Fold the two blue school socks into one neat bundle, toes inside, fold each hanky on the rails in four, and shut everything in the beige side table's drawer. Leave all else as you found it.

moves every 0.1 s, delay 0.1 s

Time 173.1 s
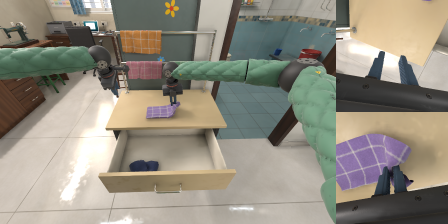C540 R508625417510599500599490505009e610548354 L433596407499592539502539408030e332533310 E500539

R489490498501500495500
R489490499501500495500
R489491498500499495500
R491493498500500496500
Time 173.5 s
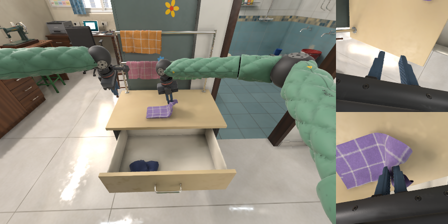C540 R503622417517598501598483505009e602545356 L433596407499592539502539408030e333533310 E500539

R493495499501500497500
R496496499500500498500
R498497499500500499500
hold
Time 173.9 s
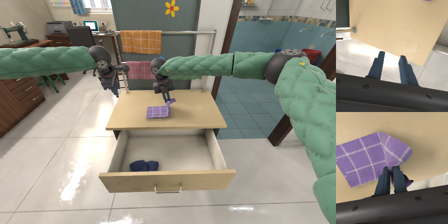C540 R500620417521598500598479505009e599544357 L433596407499592539502539408030e333533310 E500539

hold
hold
hold
R500498499500500499500 L501494500
R499499499500500498500 L501490502
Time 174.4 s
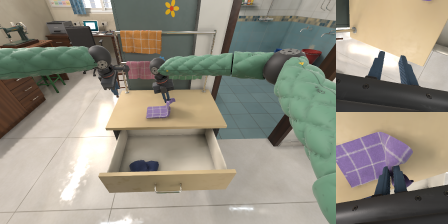C540 R500620417522598501597478505009e598544358 L433595407499592539502539408030e333532310 E500539

R497499499500500497500 L501484504
R496500499501500496500 L500479507
R495501499501500494500 L500473509
R494502498501500493500 L500471511499500500500e510488509
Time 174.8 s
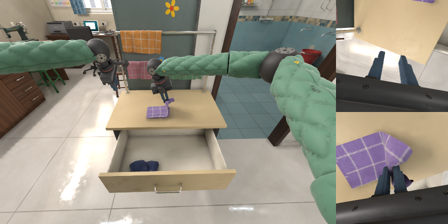C540 R498621417528596501596472505009e594543359 L432588410499592539502539408030e334530311 E500539

R493502498500500493500 L501470512
R494501499500500493500 L501470513
R493502499501500493500 L501469514
R493503499501500493500 L501470514
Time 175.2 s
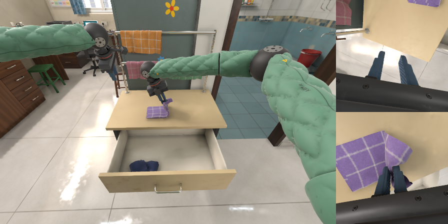C540 R495622417538593501593462504009e585542360 L433576416499593538502538407030e337525313 E500539

R493503498501500493500 L501470515500500500500
R493503498501500493500 L501472514
R493503498500500493500 L501472515e515489513
R493504498500500493500 L501471516500500500500
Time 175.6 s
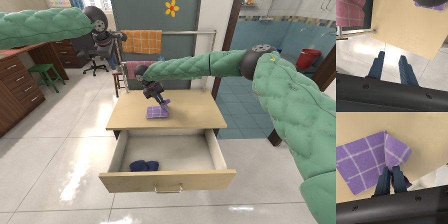C540 R492624417547588502588453504009e577542362 L433564423499593538502538407030e341520315 E500539

R493504499501500493500 L501471516
R493504499501499493500e471504502 L502473516
R493505498500499493500e467501502 L502473517
R493505498500500493500e466499501 L503473518
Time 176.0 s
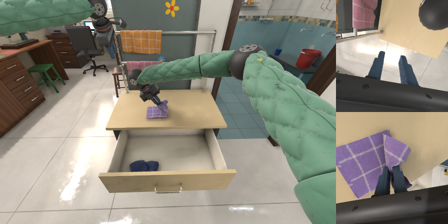C540 R489627417556583503583444505009e567541362 L433553430499593537502537407030e346516319 E500539

R493505498501500493500e465501501 L504474518
R493505499501500493500e466503500 L504474519
R493506499501500493500e466507500 L505474520499500501500
R493507499501500493500 L505475520
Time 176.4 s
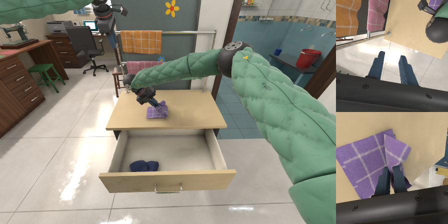C540 R486630417564576503576436504009e556539362 L434543439499593537502537407030e353511324 E500539

R493507498501500493500 L506476520500500500500
R494507499500500493500 L505477520
R494506499500500494500 L504479519
R494505498501500495500 L505482516
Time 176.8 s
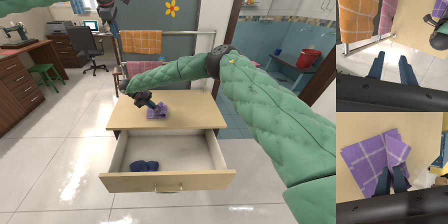C540 R482633417572570503570428504009e547542362 L436535447499593536501536407030e361508329 E500539

R497504498501500496500 L504485512
R498502498500499497500 L504490507e515498510
L502494503
R500499499
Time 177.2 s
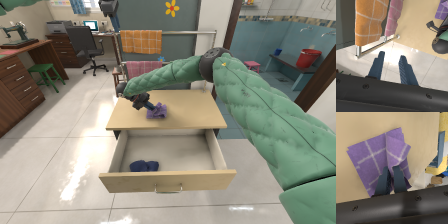C540 R481635416575566504566425504009e543544361 L437531452499593536502536407030e365506330 E500539

L501498498
hold
hold
hold
R500498499501501500510
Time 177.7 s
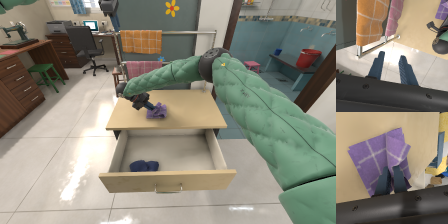C540 R481635416575566504566425504009e543544361 L437531452499593536502536407030e365506330 E500539

R498497498
R497497498
R496497499
R495498499
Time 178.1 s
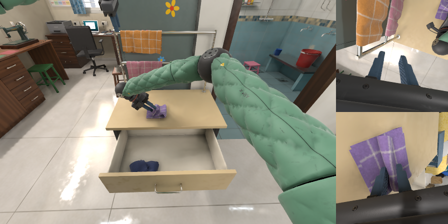C540 R479635416575566504566425503019e541544361 L437531452499593536502536407030e365506330 E500539

R493498498
R492499498
R490499499
R490500499
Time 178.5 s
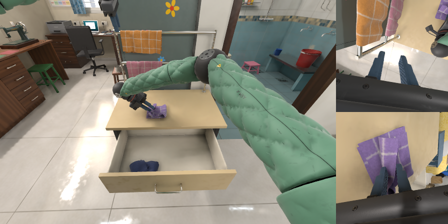C540 R476635416575566504566425503019e538545361 L437531452499593536502536407030e365506330 E500539

R489499498
R489499498
R489499498
R490499499
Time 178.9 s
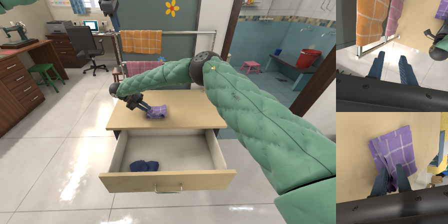C540 R471635416575566504566425503019e533546360 L437531452499593536502536407030e365506330 E500539

R489498498
R488495498500500503500
R489491498500500507500
R493485499499500511500
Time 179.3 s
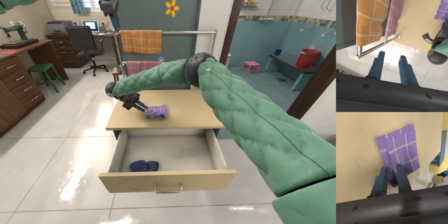C540 R466634416572569504569428503019e531546360 L437531452499593536502536407030e365506330 E500539

R496480499499500514500
R500481499500500513500
R504485499500500510505
R507485499499500511500
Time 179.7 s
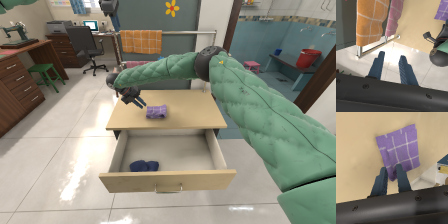C540 R465627416559581503581441504020e541541361 L437531452499593536502537407030e365506330 E500539

R511482500499500514507
R515481500499500516500
R517483499499500516503
R519487499499501516500
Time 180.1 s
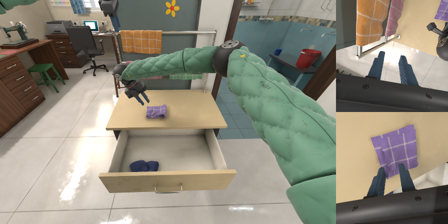C540 R470620416541591503591459505030e559538362 L437531452499593536502536407030e365506330 E500539

R521492500499501515503
R523496499499500514500
R526497499499500513503
R529498499499500512500
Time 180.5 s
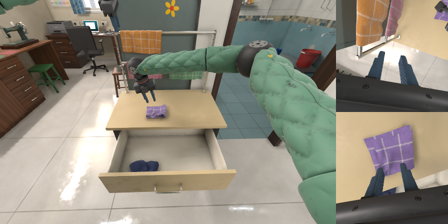C540 R478619416521598502598479504036e579539361 L436531452499593536502536407030e364506330 E500539

R533498499499500512500
R534499499499500511500
R532498499499500510504e539513491
R527498499500500508500e530508492
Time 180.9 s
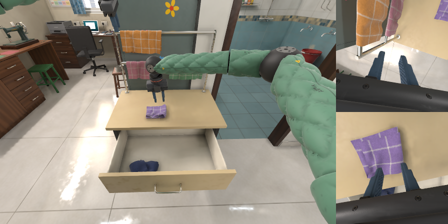C540 R492619416505600500600495505040e599543357 L436531452499593536502536407030e364506330 E500539

R520498499500500506500e521508494
R510499499
R504499499
hold
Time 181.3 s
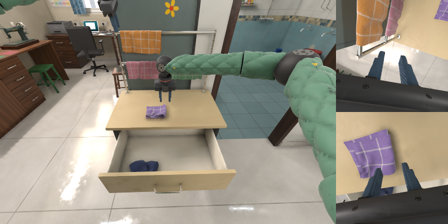C540 R496619416500600500600500505040e606543355 L436531452499593536502536407030e363506330 E500539

hold
R500501500
R499505500500500500503
R497509500500501501500
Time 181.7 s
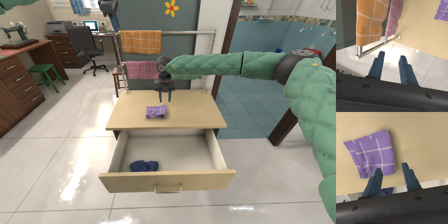C540 R496620416500600500600500505040e606544355 L436531452499593536502536407030e364506330 E500539

R496512501
R496515501
R496515501500501500500
R497515500500502501500
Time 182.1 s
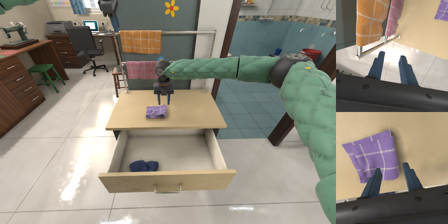C540 R494626417500600500600500503043e604548356 L436531452499593536502536407030e364506330 E500539

R498514500
R500515499500501501503
R500515499500500500500
R501515499
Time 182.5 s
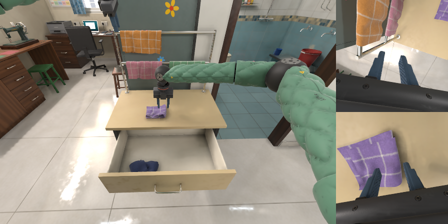C540 R494633417499600500600501502046e603552356 L436531452499593536502536407030e364506330 E500539

R500514499
R500511499
R501508499
R501503499
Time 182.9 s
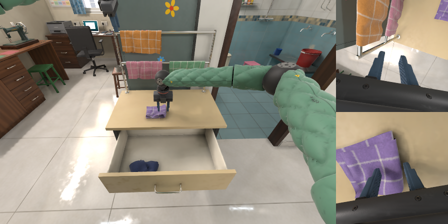C540 R493638417499600500600501502046e602555356 L436531452499593536502536407030e364506330 E500539

hold
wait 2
R501499499
R501500499
R501501499
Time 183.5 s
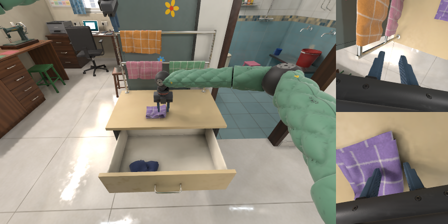C540 R493639417499600500600501502046e602555356 L436531452499593536502536407030e364506330 E500539

R501501499
R501501499
R501501499
R500501499500500500494
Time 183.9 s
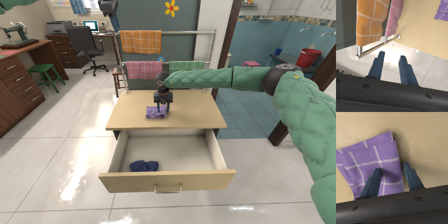C540 R494640417499600500600501502046e602556356 L436531452499593536502536407030e364506330 E500539

R499501499
R499501499500500500489
R499501499
R499501499500500500493
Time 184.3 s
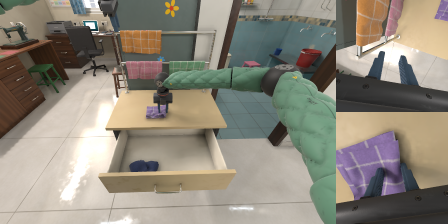C540 R493641417499600500600501502035e602556357 L436531452499593536502536407030e364506330 E500539

R498501499
R498501499500500500496
R498501499
R499501499500500500495
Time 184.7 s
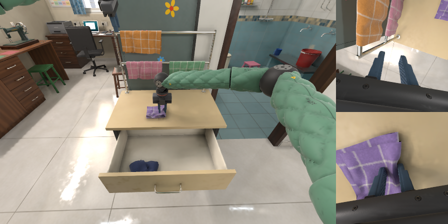C540 R492641417499600500600501502024e600556357 L436531452499593536502536407030e364506331 E500539

R498501498
R499501498500500500494
R498502499
R499501499500501500496
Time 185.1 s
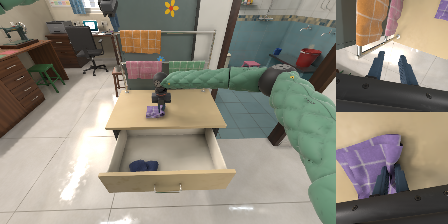C540 R491641417499600500600501502013e600557357 L436531452499593536502536407030e364506330 E500539

R498501499
R499501499500500500497
R498501498
R498501498
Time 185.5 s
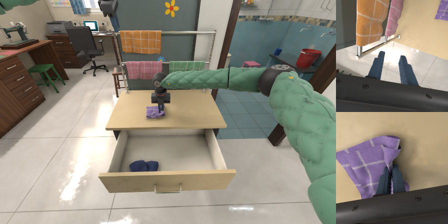C540 R490641417499600500600501502005e599557358 L436531452499593536502536407030e364506331 E500539

R497501498
R498501499
hold
hold
